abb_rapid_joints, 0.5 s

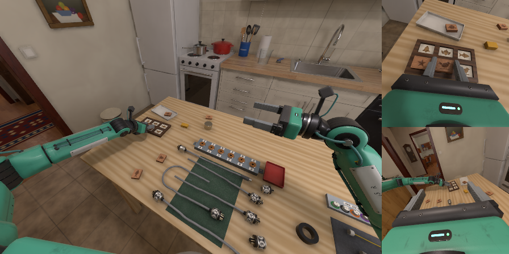R joints 32 45 -14 130 -91 47 -8, 524 -135 324, 44 89 -7, 89 -45 -8, 110. L joints 57 60 -71 93 48 -27 -150, 744 348 39, 79 -28 -54, -33 -94 0, 44. Torso joints 571. Camera 139 12 572, 76 10 -65, 13 -99 0
T_ROB_R: MoveAbsJ [32.2,45.0,-14.4,129.5,-91.1,46.9,-7.9], vmax, fine, tool0;
T_ROB_R: g_MoveTo 110.0;
T_ROB_L: MoveAbsJ [57.2,59.5,-71.2,93.5,47.9,-27.0,-149.8], vmax, fine, tool0;
T_ROB_L: g_MoveTo 43.9;
Set_torso [571.4];

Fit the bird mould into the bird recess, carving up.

T_ROB_L: MoveAbsJ [55.5,57.4,-68.3,100.7,38.4,-34.6,-140.4], vmax, fine, tool0;
T_ROB_L: g_MoveTo 37.9;
